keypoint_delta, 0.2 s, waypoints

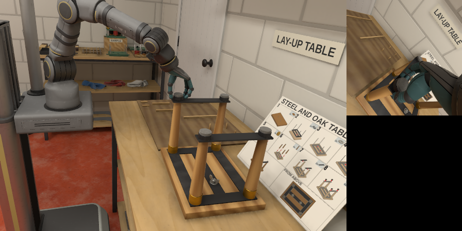R 46 312 891, -2 100 -2, 92 3 38, 41, tips 13 12 104, 20 65 105, 6 66 105. Base. Camera 571, 4 40 92, 100 -9 0

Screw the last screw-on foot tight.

R499497496536503485474499527t500506500i500495500m500495500 B500500500
